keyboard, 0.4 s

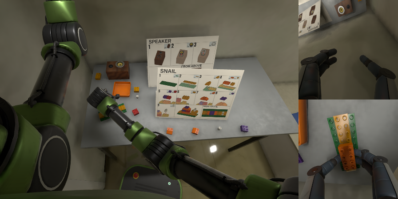R -234 761 381, 2 100 -5, 32 -5 -95, 25, tips 0 -22 145, 12 19 145, -12 21 146. L -301 224 713, 23 88 42, -93 7 37, 56, tips 0 37 146, 12 -36 147, -12 -36 147. Base. Head 12 59. Camera 1560, 0 86 51, 100 0 0

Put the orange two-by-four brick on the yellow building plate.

R> a1 f4 x15 L> x1
